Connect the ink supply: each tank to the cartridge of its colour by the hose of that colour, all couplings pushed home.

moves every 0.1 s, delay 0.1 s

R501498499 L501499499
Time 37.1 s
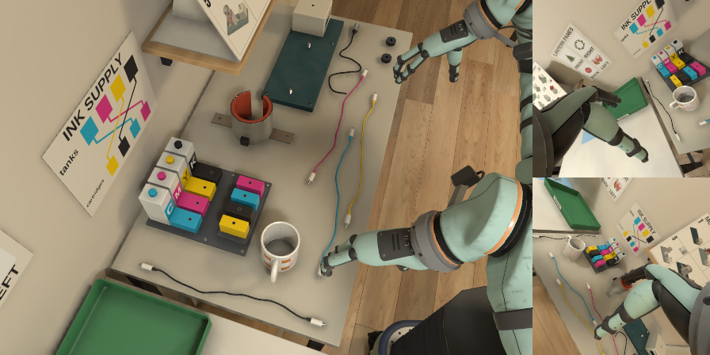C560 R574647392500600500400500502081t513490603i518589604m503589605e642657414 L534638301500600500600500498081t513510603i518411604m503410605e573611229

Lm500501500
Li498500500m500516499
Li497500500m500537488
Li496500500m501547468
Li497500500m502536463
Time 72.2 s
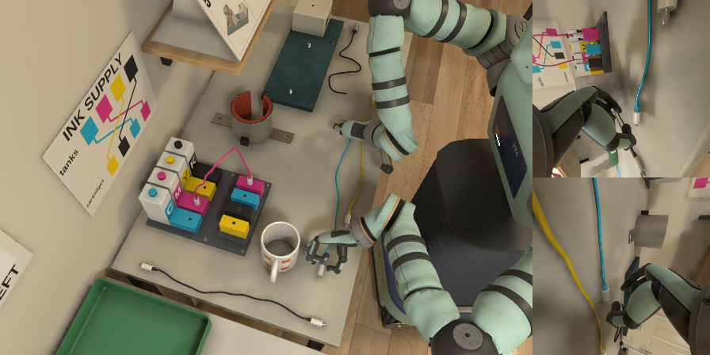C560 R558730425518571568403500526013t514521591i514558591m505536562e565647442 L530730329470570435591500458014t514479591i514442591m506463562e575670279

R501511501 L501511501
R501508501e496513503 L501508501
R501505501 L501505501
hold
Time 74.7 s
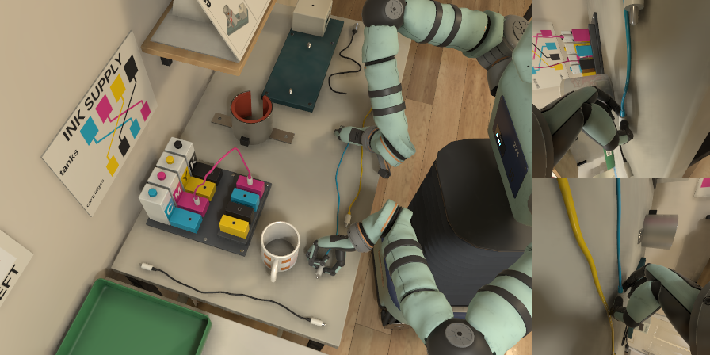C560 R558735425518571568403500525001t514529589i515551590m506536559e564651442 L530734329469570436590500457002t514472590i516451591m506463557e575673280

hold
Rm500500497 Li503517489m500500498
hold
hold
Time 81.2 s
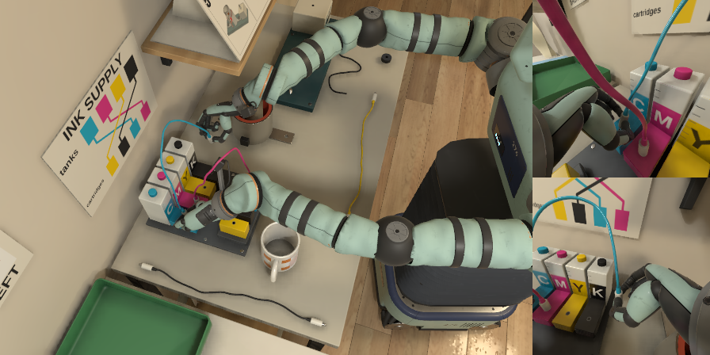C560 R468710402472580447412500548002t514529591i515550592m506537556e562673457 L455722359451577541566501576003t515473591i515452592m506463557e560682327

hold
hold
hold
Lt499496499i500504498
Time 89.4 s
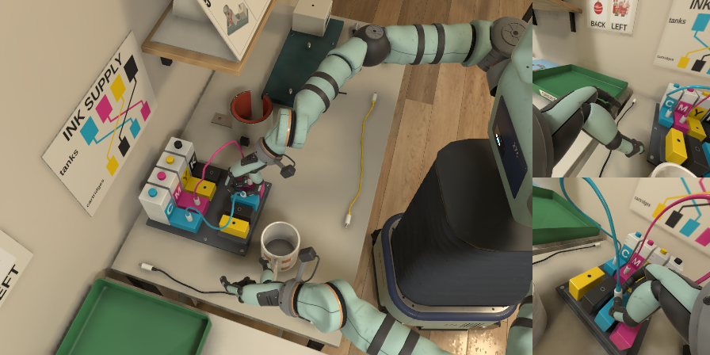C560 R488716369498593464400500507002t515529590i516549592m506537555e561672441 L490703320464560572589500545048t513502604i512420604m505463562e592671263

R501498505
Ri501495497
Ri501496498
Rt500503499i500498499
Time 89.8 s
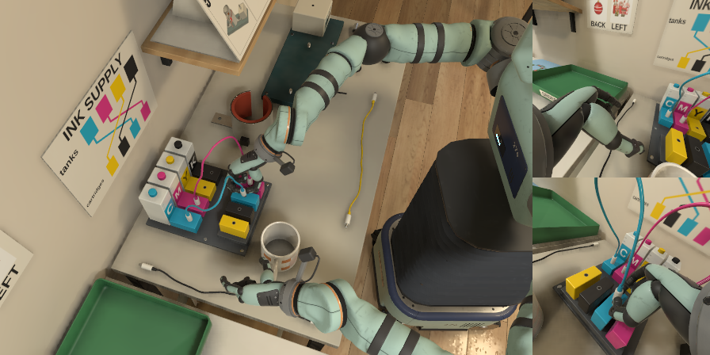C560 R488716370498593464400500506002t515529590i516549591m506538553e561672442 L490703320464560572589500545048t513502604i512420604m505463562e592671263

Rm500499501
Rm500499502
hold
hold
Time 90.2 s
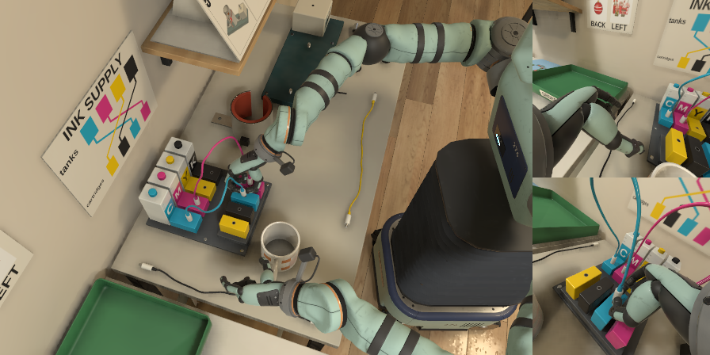C560 R488716370498593464400500506002t515529591i515549591m506537555e561672442 L490703320464560572589500545048t513502604i512420604m505463562e592671263

hold
R502499502
hold
R502499502t500504498i501497498m500500501
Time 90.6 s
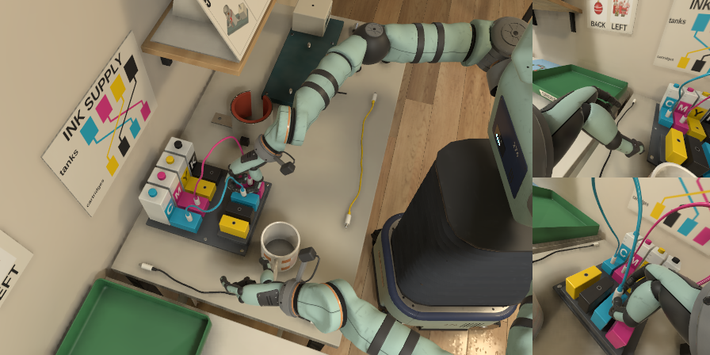C560 R488716370498593464400500506001t515529591i515549591m506537555e561672442 L490703320464560572589500545048t513502604i512420604m505463562e592671263

R502501501t500507497i501494497
R501503501t500509496i501492496m500500499
R500503501t501510495i502491495
R501504500t501512494i502489494m500500498e500501495
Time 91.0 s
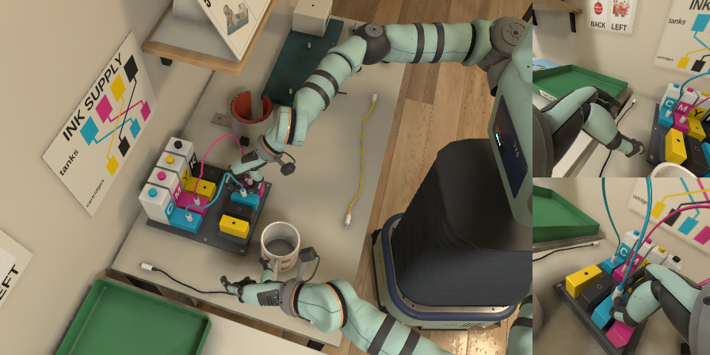C560 R488717370498593464400500506001t515529590i515549591m506537555e561672442 L490703320464560572589500545048t513502604i512420604m505463562e592671263

R501506500t502514493i503488493m500501498
R500506500t502516491i501486491
R500507500t502518490i501484490
R500508500t503519489i504483489
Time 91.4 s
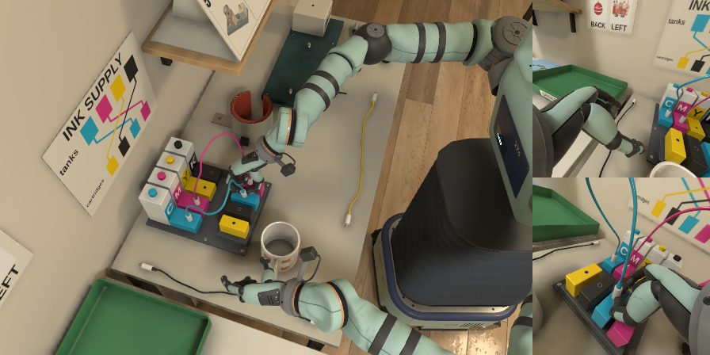C560 R488718370498593464400500507001t515529590i516548591m506538553e561672442 L490703320464560572589501545048t513502604i512420604m505463562e592671263

hold
R500506499t502519489
hold
hold
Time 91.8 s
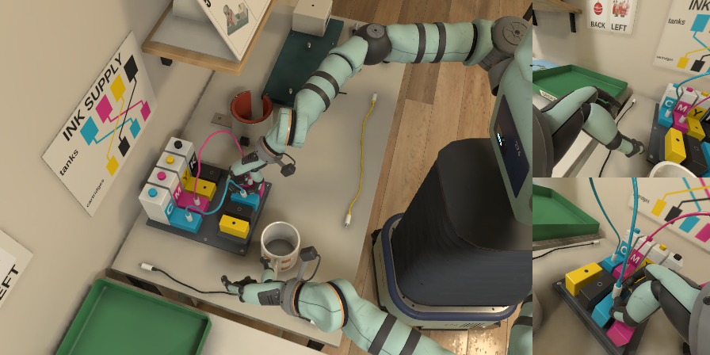C560 R488718370498593464400500506001t515529590i515548591m506538553e561672442 L490703320464560572589501545048t513502604i512420604m505463562e591671263

hold
hold
hold
hold
L501497508500503500500t500498497i500504495
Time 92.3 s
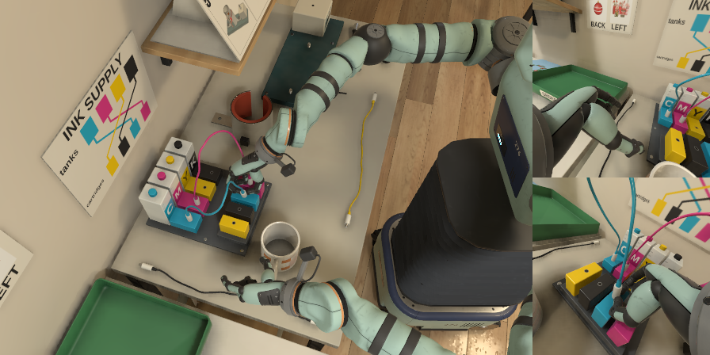C560 R488718370498593464400500506001t515529590i515548591m506538553e561673442 L490703320464560572589501545048t513502604i512420604m505463562e591671263

L501494517500507500500t500493493i500509489
L500494526499511500500t500489487i500511487
L498495532500513500500t501489489i501510491
L497496539500515500500t500490493i501510497
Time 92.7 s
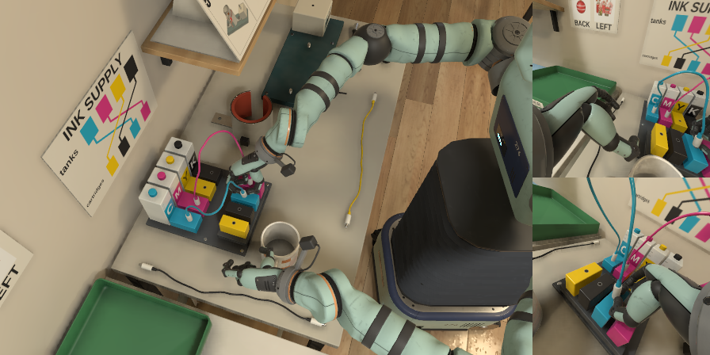C560 R488718370498593464400500506001t515529590i515548591m506538553e561673442 L490701331475560576595501531031t513491593i513432592m505463562e587671267

L496497543499517500500t501491498i502511500
L495502546499516499500t501489499i501505500
L495506546499514500500t501495498i501504498
L496508539499511500500t500503500i500502500
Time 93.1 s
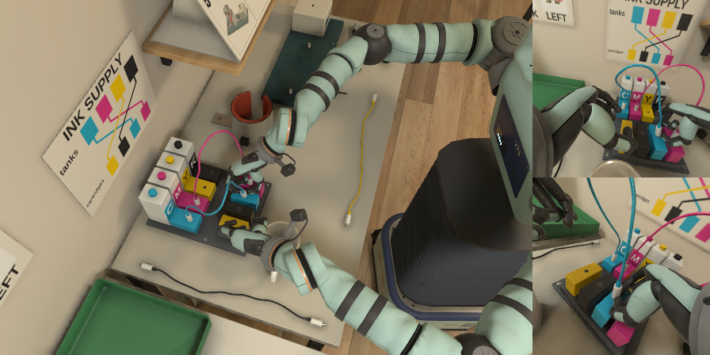C560 R488718370498593464400500506001t515529590i515548591m506538553e561672442 L489702351494561579600500507016t514480590i514441591m505463562e577675277

L497509530499508500500t500499500i500503500
L498507521500505500500t500500501
L499504514500503500500t500496500
L499502507t500496500
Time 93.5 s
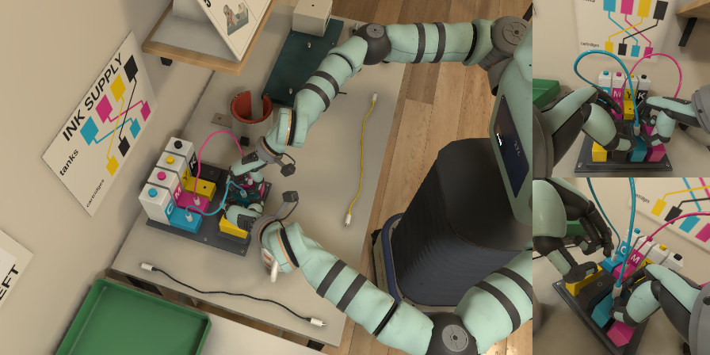C560 R488718370498593464400500506001t515529590i515548591m506538553e561672442 L488706362502562579600500498014t514480591i514444591m505463562e572679284

Lt500494498i501507498m500500499
Lt500499500i500501500m500500501
Lt500498499i500502499m500500501
Lt500501501i499497501m500500501
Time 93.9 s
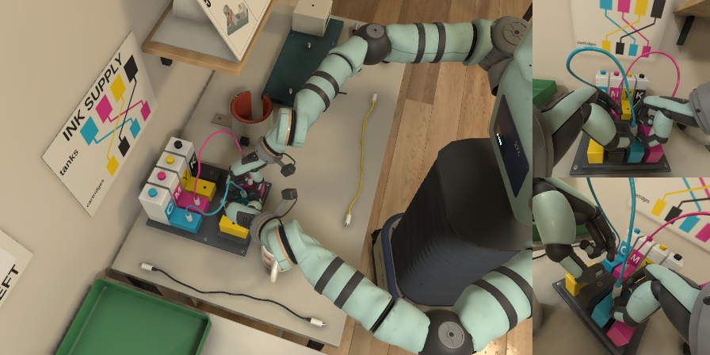C560 R488718370498593464400500506001t515529590i515548591m506538553e561672442 L488706362502562578600500498010t514477590i515445591m505464562e572680285

hold
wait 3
L499500499
hold
L499500499
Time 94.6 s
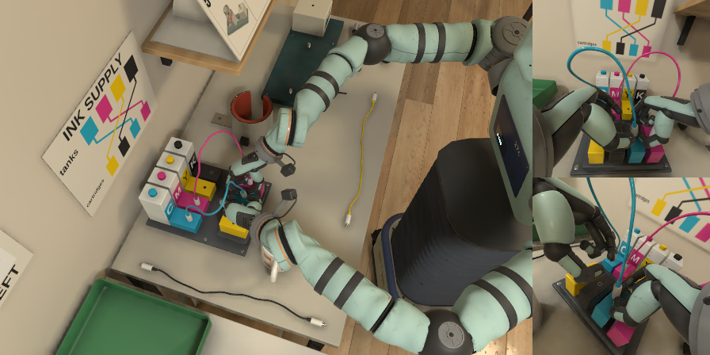C560 R488718370498593464400500506001t515529590i515548591m506538553e561672442 L488706362502562578600500498011t514477591i514444591m505464562e572680285

hold
hold
L500504506
L500509512
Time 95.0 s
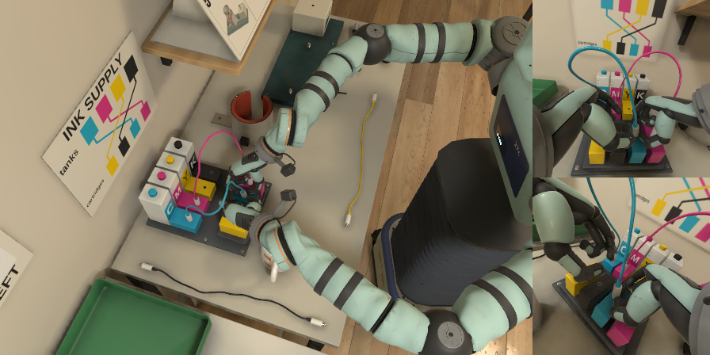C560 R488718370497593464400500506001t515529590i515548591m506538553e561672442 L488707363502562578600500498011t514477591i514444591m505464562e571680286

L500510513
L499510512e495503509
L500507509e496502508
L500504505e498502505
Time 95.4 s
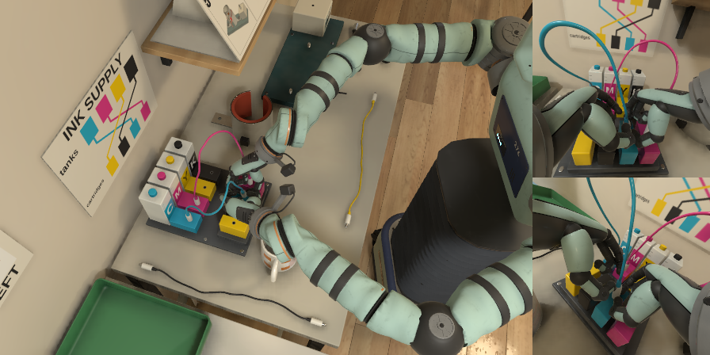C560 R488718370498593464400500506001t515529590i515548591m506538553e561672442 L487711368502562578600500498011t514477591i514444591m505464562e569681289

hold
hold
hold
Lt501495500i501505500
hold
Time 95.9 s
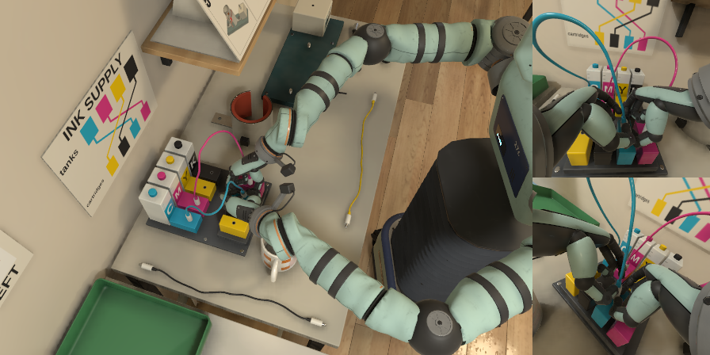C560 R488718370498593464400500506001t515529590i515548591m506538553e561672442 L487712368502562578600500498010t514476591i514445591m505464562e569681289

hold
Li500505500
Lt500503499i500505500
L500500501i500505500
